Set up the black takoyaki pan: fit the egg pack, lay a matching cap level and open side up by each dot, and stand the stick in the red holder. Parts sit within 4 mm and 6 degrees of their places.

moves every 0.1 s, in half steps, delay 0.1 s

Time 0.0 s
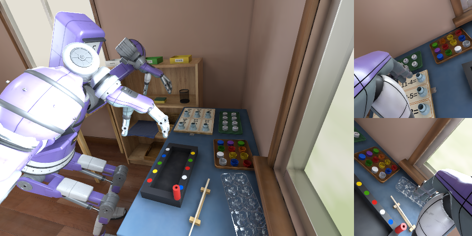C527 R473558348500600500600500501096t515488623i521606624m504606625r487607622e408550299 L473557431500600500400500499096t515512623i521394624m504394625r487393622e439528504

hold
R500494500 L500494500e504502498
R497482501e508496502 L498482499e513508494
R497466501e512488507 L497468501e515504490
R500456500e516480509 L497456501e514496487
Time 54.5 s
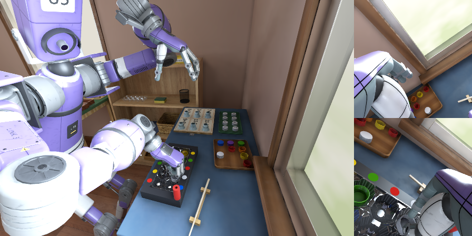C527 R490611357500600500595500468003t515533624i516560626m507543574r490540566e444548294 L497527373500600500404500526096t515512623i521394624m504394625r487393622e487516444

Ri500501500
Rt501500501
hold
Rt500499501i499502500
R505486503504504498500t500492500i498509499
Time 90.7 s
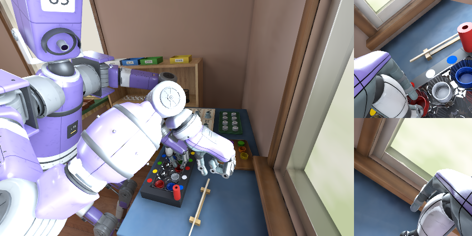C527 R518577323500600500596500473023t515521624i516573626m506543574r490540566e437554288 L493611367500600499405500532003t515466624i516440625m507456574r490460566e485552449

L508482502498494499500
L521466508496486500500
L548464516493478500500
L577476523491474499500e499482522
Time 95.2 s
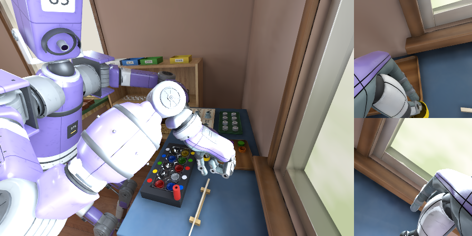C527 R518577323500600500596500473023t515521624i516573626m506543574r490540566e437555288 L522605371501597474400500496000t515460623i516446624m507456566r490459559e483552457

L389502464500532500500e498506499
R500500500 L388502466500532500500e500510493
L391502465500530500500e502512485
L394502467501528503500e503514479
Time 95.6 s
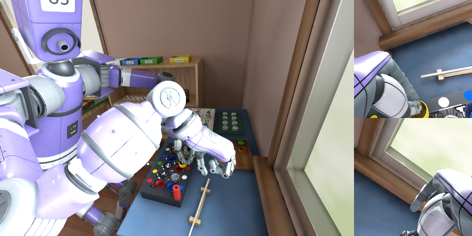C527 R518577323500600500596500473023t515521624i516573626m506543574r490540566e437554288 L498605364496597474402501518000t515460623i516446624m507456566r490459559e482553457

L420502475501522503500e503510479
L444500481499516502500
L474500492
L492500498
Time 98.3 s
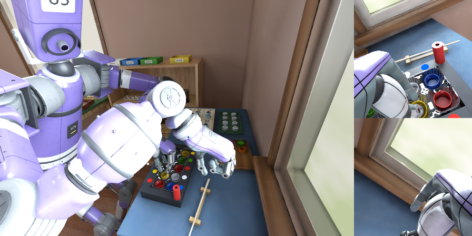C527 R518577323500600500596500473023t515521624i516573626m506543574r490540566e437555288 L480609360492596475405500532002t515466625i516440625m507457572r490460565e482558453

L500516500
hold
hold
hold
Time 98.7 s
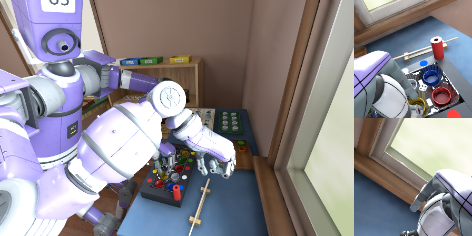C527 R518577323500600500596500473023t515521624i516573626m506543574r490540566e437555288 L479611360492596475405500532004t515467624i516440625m507457574r490460566e481559453

hold
hold
L505484503504508498500t500506500i499495500
L515468506505518496500t500513500i499487500
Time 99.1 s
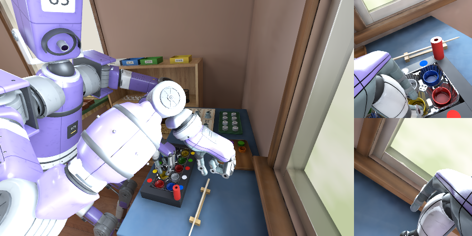C527 R518577323500600500596500473023t515521624i516573626m506543574r490540566e437555288 L479611360492596475405500532004t515467624i516440625m507456574r490460566e481559453

L539466516506526494500
L561476526506532494500t500507500i500493500e498446552
L579486534506534494500i500499500e493444556
L586494538506536494500
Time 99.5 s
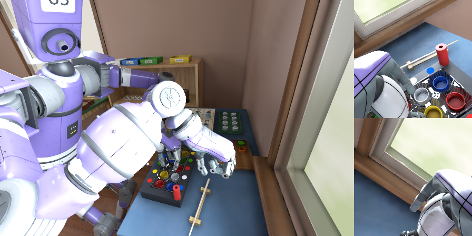C527 R518577323500600500596500473023t515521624i516573626m506543574r490540566e437554288 L487606363492598480412502548022t515479624i515427625m507456574r490460566e482551459

L588498539507536492500t500499500
L588498539507536492500
L588500539507536492500
L591500539507536492500
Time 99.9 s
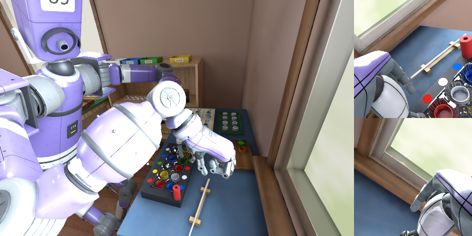C527 R518577323500600500596500473023t515521624i516573626m506543574r490540566e437554288 L504605371492599487427503568021t515478624i515428625m507456574r490460566e481542468

L587500537507536492500
L587498537507536492500
L586500538508536491500
L583500536507534492500
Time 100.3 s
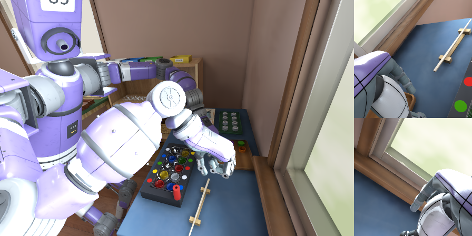C527 R518577323500600500596500473023t515521624i516573626m506543574r490540566e437554288 L523605379494600494447502585021t515478624i515428625m507456574r490460566e481537467

L571506534507532492500
L550514522504526493500
L533520515503520495500
L518524508502514497500
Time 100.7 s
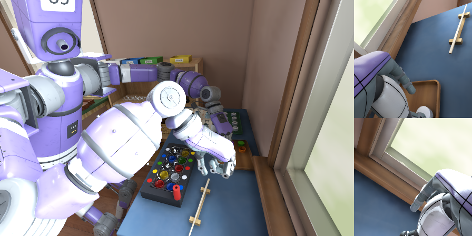C527 R518577323500600500596500473023t515521624i516573626m506543574r490540566e437554288 L538606386498600498467501594021t515478624i515428625m507456574r490460566e483542462

L507516504502508497500
hold
hold
L500500500
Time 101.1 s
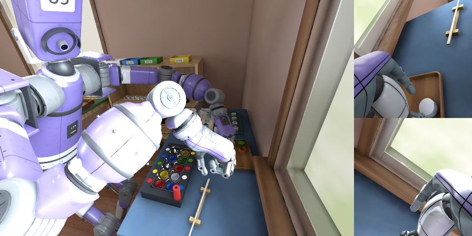C527 R518577323500600500596500473023t515521624i516573626m506543574r490540566e437554288 L541609387500600499473501596021t515478624i515428625m507456574r490460566e484545459

L500504500
L497516498
L490530497e502508497
L490536497
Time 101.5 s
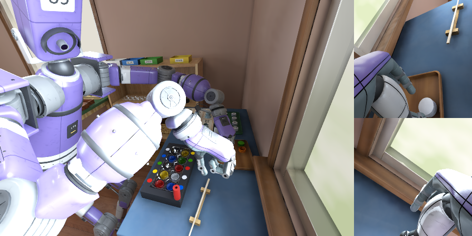C527 R518577323500600500596500473023t515521624i516573626m506543574r490540566e437554288 L540611387500600499473501596021t515478624i515428625m507456574r490460566e483545459

L496534500
L500520500
hold
hold
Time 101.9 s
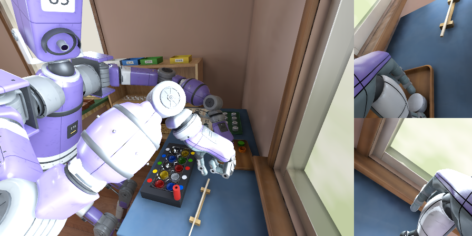C527 R518577323500600500596500473023t515521624i516573626m506543574r490540566e437554288 L539617387500600499473501596021t515478624i515428625m507456574r490460566e483548458

hold
Rt500506500i499494500 Lt500495500i500505500
Rt500511500i500488500
Rt500512500i500488500 Lt500495500i500505500
Rt500504499i500495499 Lt500499500i500503500
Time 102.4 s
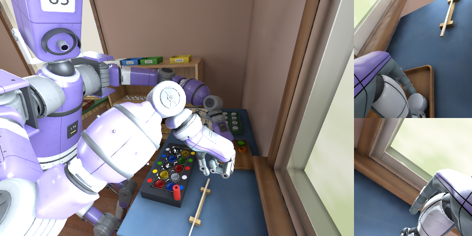C527 R518577323500600500596500473011t515528624i515565626m506543574r490540566e437554288 L539617386500600499473501596016t515474624i515431626m507456574r490460566e483548458

Rt500499500i500497500 Lt500497499i500505499r500500499
Rt500499500i500498500 Lt501495498i501506498m500500497r500500497
Rt500504499i501494499m500500499r500500499 Lt501493498i501507498
Rt500501500i500499500m500500501r500500501 Li501506499m500500497r500500497
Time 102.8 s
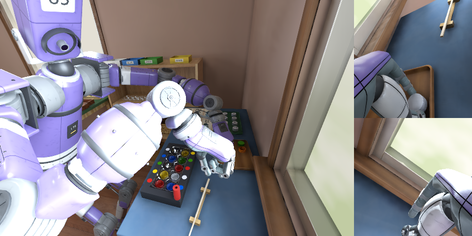C527 R518577323500600500596500473007t515530624i515560626m506544574r490540565e437554288 L539617386500600499473501596014t515474624i515433625m507456572r490460564e483548458

R498500503504502500500t500501500i500499500m500500501 L500488500t500493499m500500497r500500497
R496500507512506503500t500503500i500496499m500500498r500500499 L498466499m500500497
R490502513524512507500t500500501i500501500m500500499r500501500 L495446497497498505500m500500497r500499498
R485502519535518511500t500501500e494508499 L490440494491494511500
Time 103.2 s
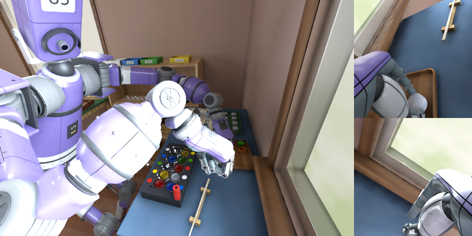C527 R518577325499600506595503470002t515533624i516556625m506544573r490540565e437555288 L539612386500600499473501596014t515474624i515433626m507456569r490460561e483546459

R482504524543522513500m500500501r500500501 L484442491482488520500
R481504526546524513500t500501500m500500501 L482452492470480529500
R481506526544522512500 L478464490464476535500
R481504526544522512500 L476468489463474536500e486514529
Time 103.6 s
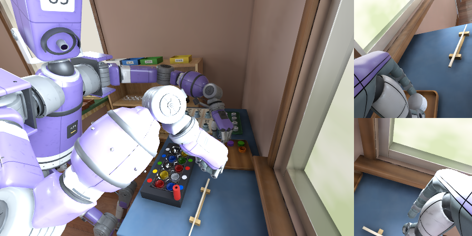C527 R514577331494593536589521459003t515534624i516559625m506544574r490540566e435558288 L535601384485597483462510592014t515473624i515433626m507456567r490459560e482544463

R481506526546524513500 L473468487463474536500
R478506526546524513500 L473468487463474536500
R480506527544522512500 L473470487463476536500
R481508528546522513500 L472470488462474538500
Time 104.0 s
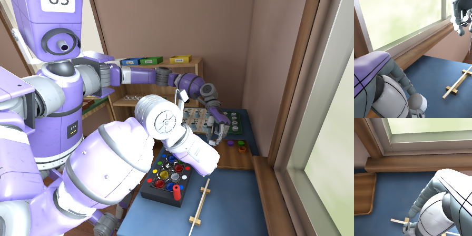C527 R509578337496576565579542456003t515534624i516559625m506544574r490540566e432565288 L529594380467583455442520579014t515473624i515433626m507456567r490459560e479547470

R485506530546522513500 L469472486462474538500
R487506530546522513500 L470472485463476536500
R489508531546524513500e471538506 L470474485461474535500e466544527
R494508531544524512500 L470474485462474534500e461552524
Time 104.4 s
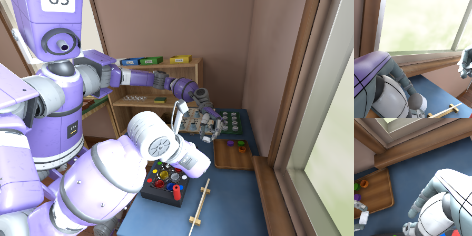C527 R507578345503550586567563461003t515534624i516559625m506544574r490540566e426573289 L522587376459557429423520561014t515473624i515433626m507456567r490459560e473553476

R495506532544524512500 L467474485463476536500e456558521
R498508536546522513500 L468472484463476536500e456558516
R501508535544522512500 L468474484463476536500e455558511
R503506534542522511500 L468476484464476535500e455558506
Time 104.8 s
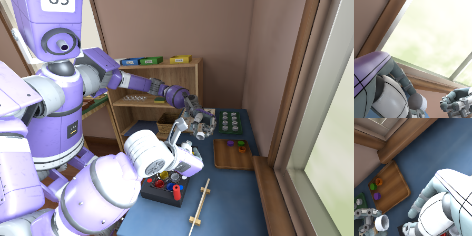C527 R507578352516521596556579474003t515534624i516559625m506544574r490540566e420581293 L516580372463526411410512541014t515473624i515433626m507456567r490459560e465564481

R503504527536518509500 L471478486469478530500e458552501
R502504520524512507500 L479484488476484521500
R503502511514506504500 L488490493486492513500
L495498497
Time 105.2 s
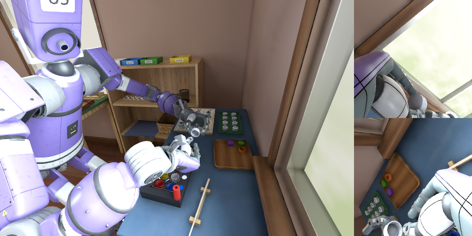C527 R508578357526501597549586486003t515534624i516559625m506544574r490540566e416589298 L511575370473501404404501527014t515473624i515433626m507456567r490459560e457574482

hold
hold
R510498515499502502500
R520498530
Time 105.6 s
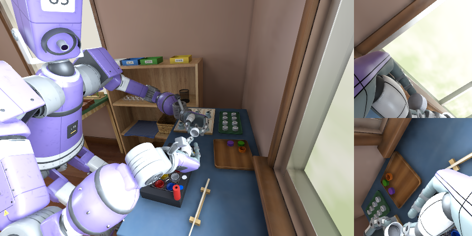C527 R508579357527500596548587487003t515534624i516559625m506544574r490540566e416589299 L511575369473500404404500527014t515473624i515433626m507456567r490459560e456575482

R520498537 L500500500
R513500533498500499500
R507500520
hold
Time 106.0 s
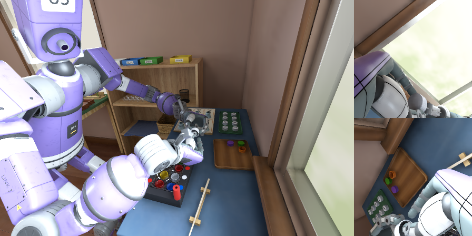C527 R512578364527500596548587486003t515534624i516559625m506544574r490540566e421589302 L511575369473500404404500527014t515473624i515433626m507456567r490459560e456575482

hold
hold
Rt500505500i500495500
hold
Rt500505500i501495500
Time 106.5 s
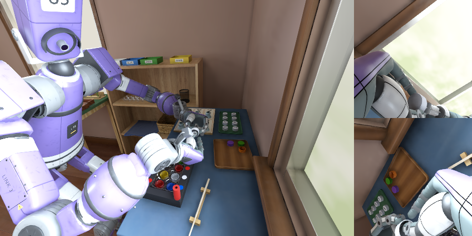C527 R512578364527500596548587486000t515536625i516557626m506544574r490540566e421589303 L511575370473500404404500527014t515473624i515433626m507456567r490459560e456575482

Ri501494500 Lt502495499i501507498m500500499r500499499
Rt501504499i501496499m500500499r500500499
Rt501505498i501495498m500500497r500500497
Rt501507498i501496498
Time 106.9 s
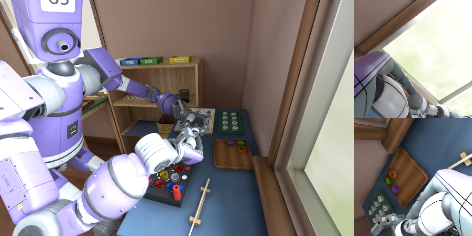C527 R512578364527500596548587486000t515538625i517552625m506544574r490540566e421589303 L511575370473500404404500527014t515474624i515433625m507456566r490458559e456575482

Rt501508498i501495499m500500497r500500497
Ri500495499m500500497r500500497
Rm500500497r500500497 Lt500497500i500503500
Rm500500497 Lt499500500i500500501
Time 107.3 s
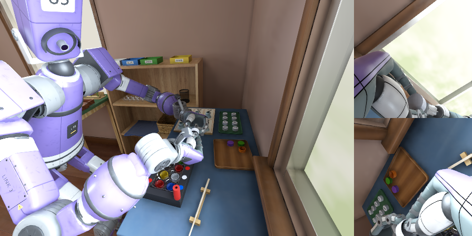C527 R512578364527500596548587486000t515539625i517552626m506544570r490540562e421589303 L511575369473500404404500527014t515474624i515433625m507456566r490458559e456575482

Rm500500497r500501498 Lt500501500i500499500
Lt500502500i500499500
Lt501502500i500498499
Lt500503500i500497500
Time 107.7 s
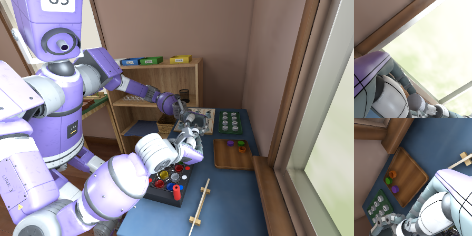C527 R512578365527501596548587486000t515540625i516552626m506544566r490541559e421589303 L511575369473500404404500527017t515475624i515431626m507456566r490458559e456575482

Lm500500501r500500501
Lt500502500i500498500m500500504r500501504
Lm499500506r500501505
Lt500501500m499500506r500501505
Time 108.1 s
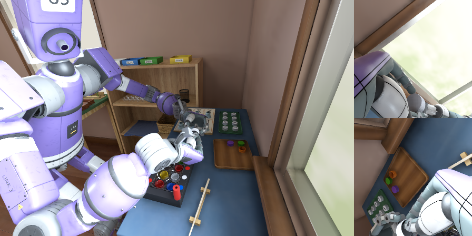C527 R512578365527501596548587486000t515540624i516552626m506544566r490541559e421589303 L511575369473500404404500527021t515478624i515428625m507457569r490458561e456575482

R496500491 L505500512r500501503
R490502478 L511500537m500500502r500501502e478512510
R486504476491496499500 L524500562511500497500e483482529
R485504489477490496500 L535498583531500490500
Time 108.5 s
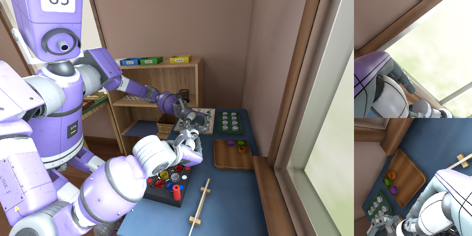C527 R510579362527501596548586486000t515540624i516552626m506544566r490541559e420589302 L512575374473501404404500527021t515479624i515427625m506457573r490460566e454576483

R488504509464482491500 L545492590547500486500
R486510524453478489500 L551492596556500486500
R485510533449476489500 L551492596557500485500
R485510538449474489500 L550494593557500485500
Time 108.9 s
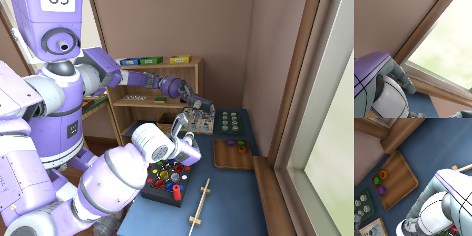C527 R507581364515527595556577469000t515540624i516552626m506544566r490541559e423585299 L522575393475535410404500527022t515479624i515427625m506457574r490460566e456557493

R484510539449474489500 L552496594559498486500
R484510539449474489500 L553496593560498484500
R484510539450474487500 L549496591560500484500
R483512541450474487500 L549498588559500486500
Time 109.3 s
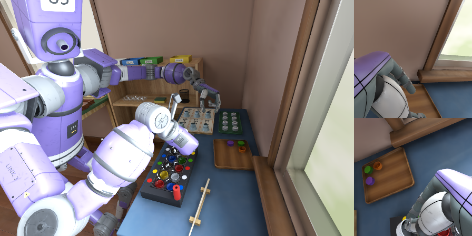C527 R503584372502559581569558456000t515540624i516552626m506544566r490541559e433578300 L533575413482571432404500526022t515479624i515427625m506457574r490460566e457545496

R480512542449476489500 L550498586557500485500
R482512543447476488500t500506498i501494498 L551498587560500484500e521474487
R482514543449476489500 L548500585557500485500
R482516543449474489500e548460544 L548500585557500485500
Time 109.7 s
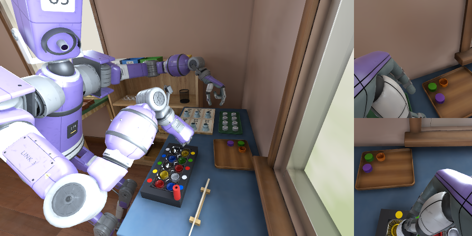C527 R500588379496585553581534452000t514540624i516552626m506544566r490541559e443572307 L544576433491594468403500526022t515479624i515427625m506457574r490460566e461540494

R481516540449474489500e551438536 L540502571548500489500
R482518538449474489500e553416535 L531500550536502490500
R485520533453476489500e549414540 L518502529522502494500
R488522525459480490500e535440543
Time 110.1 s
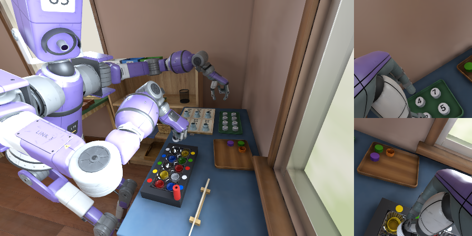C527 R496592386497598518591511460000t514539624i516552626m506544566r490541559e453559315 L552576448499600497404500527022t515479624i515427625m506457574r490460566e464537492

R489530519472486493500e518478541
R489544519483492497500e505508531
R491552516e498524520
R494550510e494526510
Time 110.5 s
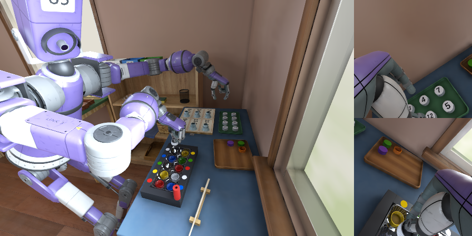C527 R494600390500600500594500467000t514539624i516552626m506544566r490541559e458553323 L553576449500600500404500527022t515479624i515427625m506457574r490460566e464537491

R498534503e495518501
R500516500 L500500500
hold
hold
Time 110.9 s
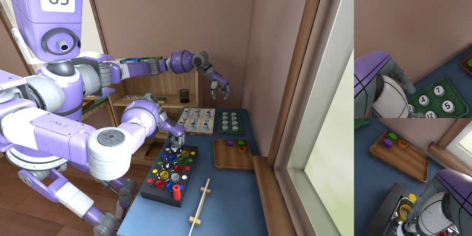C527 R493606391500600500594500467000t514539624i516552626m506544566r490541559e457556324 L553576449500600500404500527022t515479624i515427625m506457574r490460566e464537491

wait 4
R502498501
hold
hold
hold
R499516502
